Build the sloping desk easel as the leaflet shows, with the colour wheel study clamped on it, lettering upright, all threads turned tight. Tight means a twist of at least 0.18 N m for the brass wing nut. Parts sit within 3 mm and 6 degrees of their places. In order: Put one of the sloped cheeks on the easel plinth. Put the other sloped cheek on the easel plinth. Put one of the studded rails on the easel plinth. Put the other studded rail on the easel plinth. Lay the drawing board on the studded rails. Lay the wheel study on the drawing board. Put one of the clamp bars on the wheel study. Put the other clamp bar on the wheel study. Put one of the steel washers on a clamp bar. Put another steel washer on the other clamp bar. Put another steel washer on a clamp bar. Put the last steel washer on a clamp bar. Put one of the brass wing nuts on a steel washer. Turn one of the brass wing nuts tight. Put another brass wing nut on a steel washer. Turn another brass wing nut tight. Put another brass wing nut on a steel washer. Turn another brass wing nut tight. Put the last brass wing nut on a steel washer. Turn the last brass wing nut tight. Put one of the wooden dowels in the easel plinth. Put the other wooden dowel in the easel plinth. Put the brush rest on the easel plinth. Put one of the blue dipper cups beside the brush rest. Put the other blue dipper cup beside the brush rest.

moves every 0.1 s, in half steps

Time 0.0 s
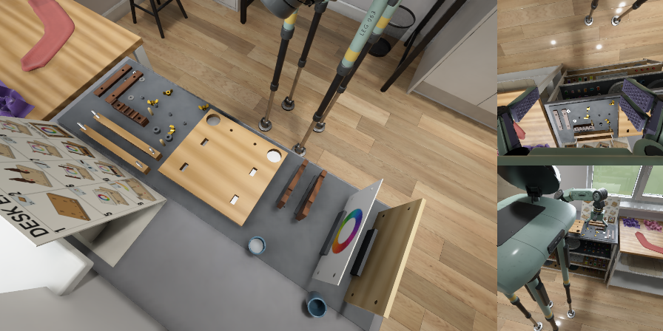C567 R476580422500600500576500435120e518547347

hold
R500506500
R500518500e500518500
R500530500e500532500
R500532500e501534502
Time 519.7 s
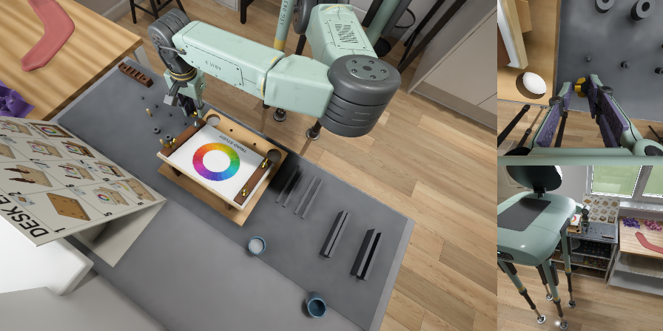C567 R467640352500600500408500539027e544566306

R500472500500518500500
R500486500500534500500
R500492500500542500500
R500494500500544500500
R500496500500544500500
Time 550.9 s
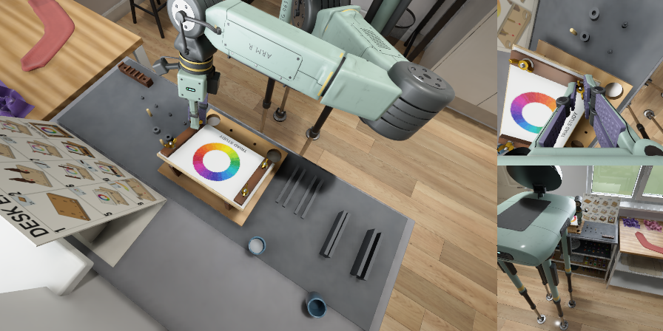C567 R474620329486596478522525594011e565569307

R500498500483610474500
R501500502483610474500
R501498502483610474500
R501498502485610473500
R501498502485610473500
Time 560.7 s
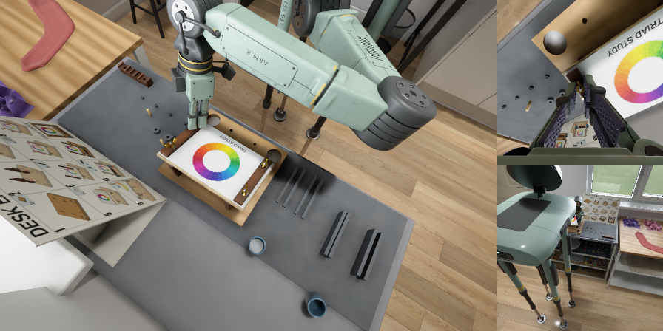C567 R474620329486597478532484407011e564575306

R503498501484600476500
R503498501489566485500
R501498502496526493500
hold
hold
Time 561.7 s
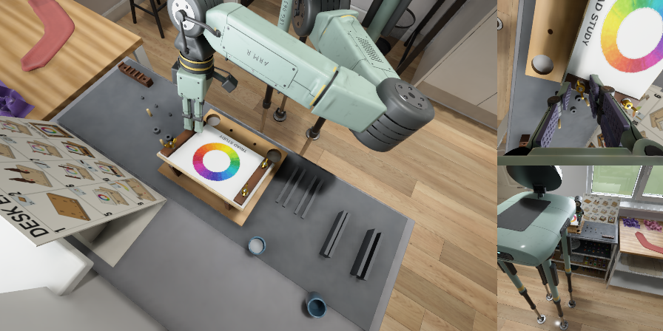C567 R474620330486597478482476405034e563576305

hold
R498500501504478505500
R498500501509438514500
R500500500513408521500e498500501
R500500500514398523500
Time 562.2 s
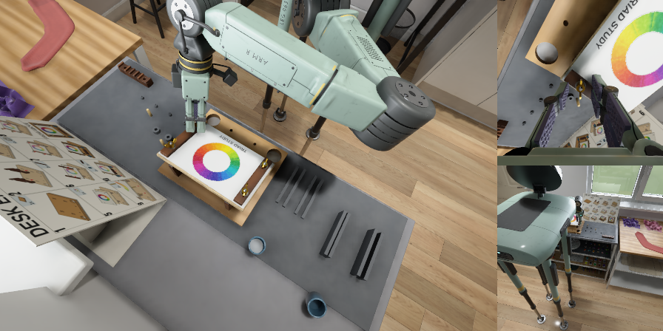C567 R474620330486597478521481404037e563576305

R500500500514396523500
R500500500515396525500
R499500498515396525500
R499500498516396524500
R500500500516398524500
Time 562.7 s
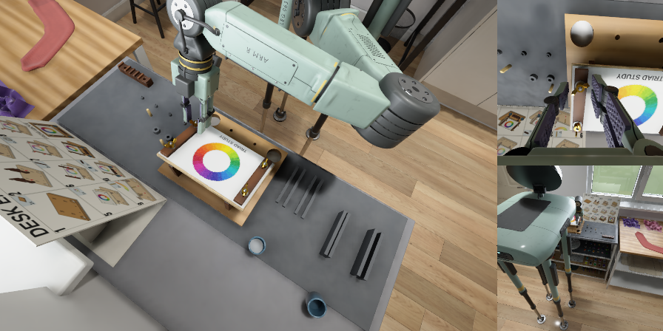C567 R474620329486597478591504460037e564574306

R500500500516396524500e503498501
R500500500514398523500
R499500498514398523500
R502500499514398523500
R502500499516396524500
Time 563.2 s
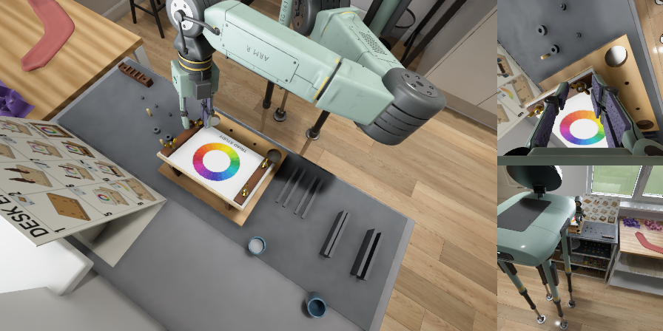C567 R474620329486597478583524551037e564571306

R500500500513420519500e502502499
R499500498506458511500
R500500500
R500500500500500500500
hold
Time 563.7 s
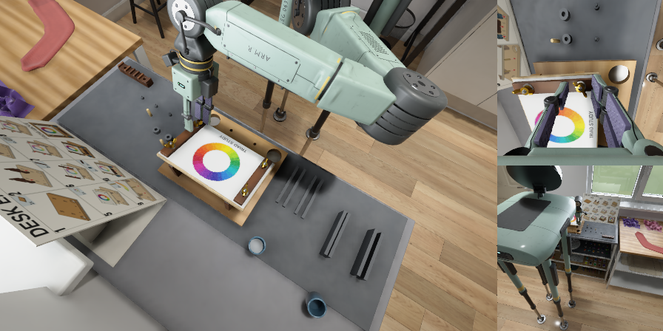C567 R474620329486596478557526578037e565572306

R500500500500500500463
hold
hold
hold
hold
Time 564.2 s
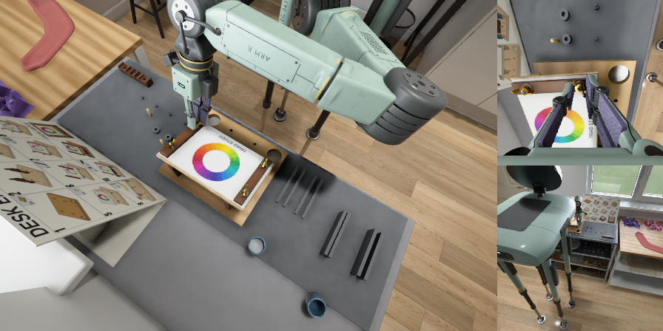C567 R474620329486596478557526578015e565572306

hold
hold
hold
hold
hold
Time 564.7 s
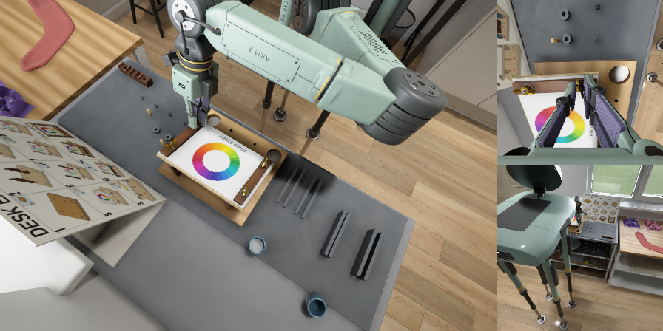C567 R474620329486596478557526578011e565572306

R500498500498522494500
R500498500491562484500
R500500500486592477500
R501500502485604475500
R501498502485604475500
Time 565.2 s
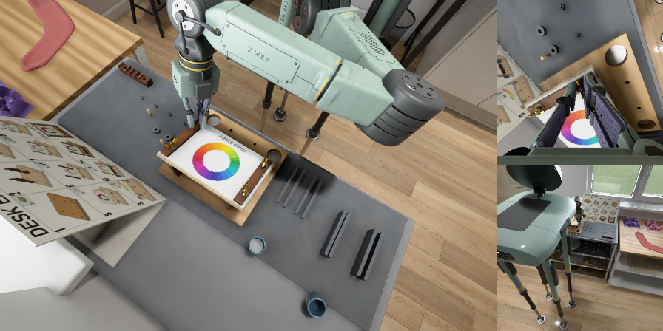C567 R474620329486596478592521532011e564572306

R501498502485604475500
R501498502485604475500
R501500502485602475500
R501500502484602476500e493508498
R501500502484604476500
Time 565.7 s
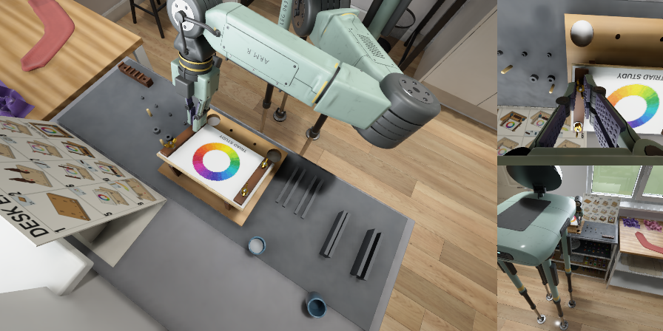C567 R474620329485596478582499443011e564574306

R501498502487582481500
R501498502492542490500
hold
R501498502499504498500
hold
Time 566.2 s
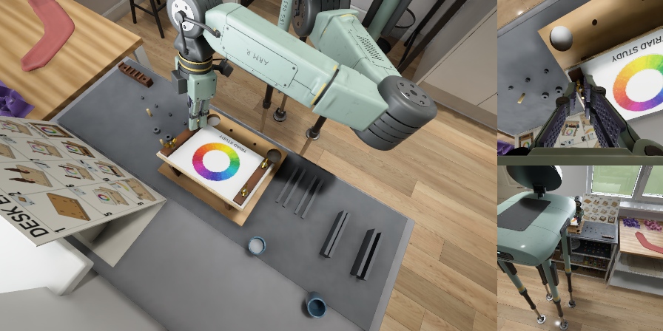C567 R474620329486597478556490418011e564575306

hold
R501498502499502498515
hold
hold
R500500500
